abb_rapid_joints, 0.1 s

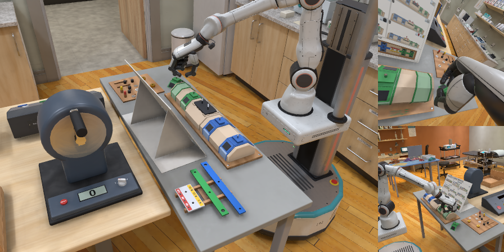R joints 36 1 117 10 29 -32, 540 -292 90, 3 -1 -100, 91 -42 3, 4, tips 24 48 155, 25 85 156, 9 62 105, -14 57 94, -31 55 85. Torso joints 321. Base. Camera 1107 1013 825, -34 -73 -59, -91 41 2
MoveAbsJ [36.3,0.9,116.9,9.7,29.0,-31.9], vmax, fine, tool0;
g_MoveTo 4.1;
Set_thumb [24.2,48.2,154.6];
Set_index [25.3,85.2,156.5];
Set_middle [9.1,62.0,105.3];
Set_ring [-13.7,57.1,94.0];
Set_little [-30.6,55.2,84.8];
Set_torso [320.6];
Set_base [0.0,0.0,0.0];

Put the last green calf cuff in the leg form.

MoveAbsJ [41.3,5.1,112.4,18.7,33.6,-50.5], vmax, fine, tool0;
g_MoveTo 4.3;
Set_thumb [24.1,47.5,154.9];
Set_index [25.2,84.7,156.3];
Set_middle [9.0,62.4,105.3];
Set_ring [-13.8,57.1,94.1];
Set_little [-30.4,55.7,84.5];
Set_base [0.1,0.0,0.0];
